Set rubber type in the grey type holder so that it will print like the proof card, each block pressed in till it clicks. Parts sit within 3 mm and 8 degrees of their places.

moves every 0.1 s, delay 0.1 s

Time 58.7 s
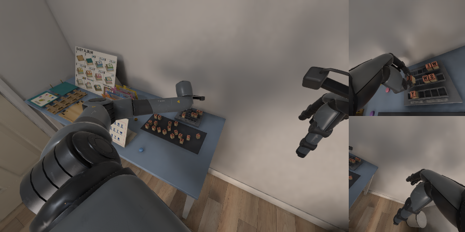C546 R573560298500600500565500576096t517487622i529606623m506607625r482607621e616526213 L521636405500600500484500401003t516467624i525440625m506455564r486457557e437581336

L500501500m500500502
Lt502496499i500504499m500500502r500501502
Lt502495498i500505498
Lt501493498i499507498
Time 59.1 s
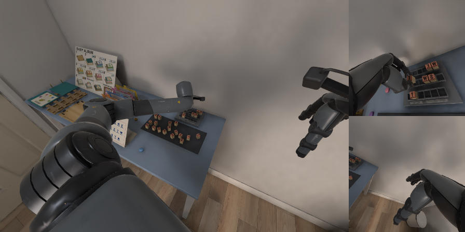C546 R573560298500600500565500576096t517487622i529606623m506607625r482607621e616526213 L521636405500600500484500401003t517467624i525439625m506455566r487458559e437581336

Lm500500499r500500499
Lt501490497i499510497r500499499
Lt502488497i499512496m500500498r500499498
L499501499501502498500i499511496
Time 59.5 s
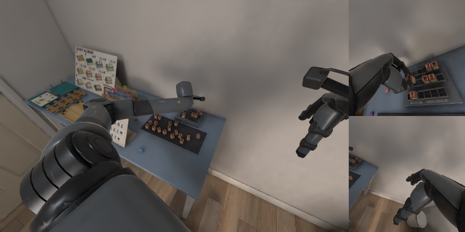C546 R573560298500600500565500576096t517487622i529606623m506607625r482607621e616526213 L521636405500600500484500401002t516466623i525440625m506455565r487458558e437581336

L498504498502503497500t503489497
L499508498t502491497i499509497m500500499
L500510500t502492498i499508498
L500511500t502493498i499507498
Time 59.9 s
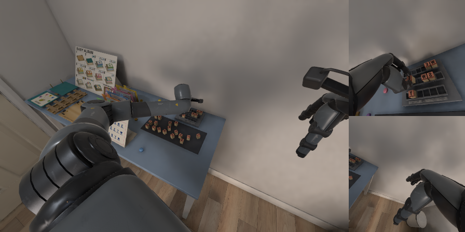C546 R573560298500600500565500576096t517487622i529606623m506607625r482607621e616526213 L520639405503600502481502402002t516466623i525440625m506455564r486457557e435582335

L500510500
L500508500t502494499i499506498
L500506500t502495499i499505498m500500501r500500501
Lt502496499m500500502r500501502
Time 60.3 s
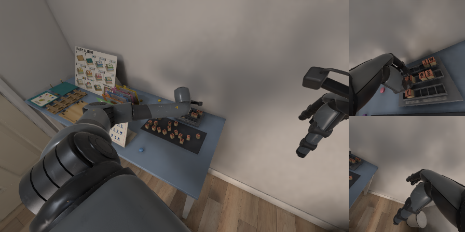C546 R573560298500600500565500576096t517487622i529606623m506607625r482607621e616526213 L520643405503600502481502402003t517467624i525440625m506455564r486457557e436584335

Li500504499m500500503
Lm500500503r500501502
L500501500t501493498i499507498m500500501r500500501
Lt501495499i500505498
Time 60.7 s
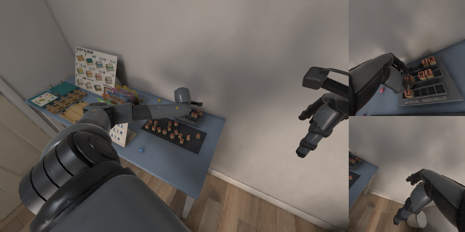C546 R573560298500600500565500576096t517487622i529606623m506607625r482607621e616526213 L520643405503600502481502402003t517467624i525439625m506456567r487459559e436584335

Lt500499500i500501500m500500499r500500499
Lt500501500i500499500
Lt500502500i500498500
Lt500502500i500498500
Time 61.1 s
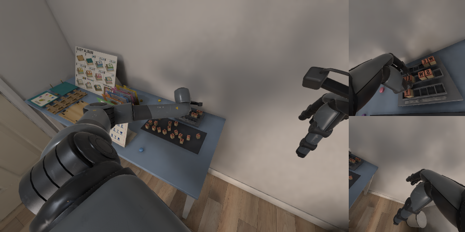C546 R573560298500600500565500576096t517487622i529606623m506607625r482607621e616526213 L520643405503600502481502402005t517468624i525438625m506456566r487459559e436584335

Lt500503500i500497500
Lt500504500i500496500
Li500497500
hold
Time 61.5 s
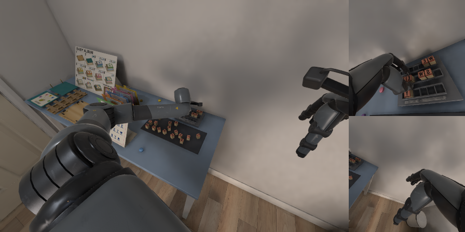C546 R573560298500600500565500576096t517487622i529606623m506607625r482607621e616526213 L520643405503600502481502402010t517471624i525434625m506456566r487459559e436584335

hold
Lt501502500
hold
L500499500
Lt500502500
L499497500
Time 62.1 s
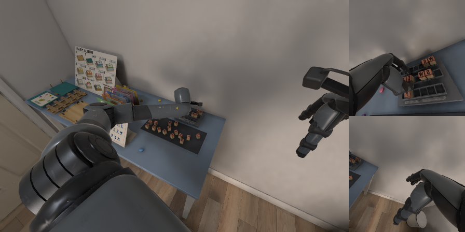C546 R573560298500600500565500576096t517487622i529606623m506607625r482607621e616526213 L520643405503600502481502402012t518473623i525434625m506456566r487459559e436584335

L499494499
L500490499
L500484500t500499500
L498481497500498500500t499500500m500500501r500500501
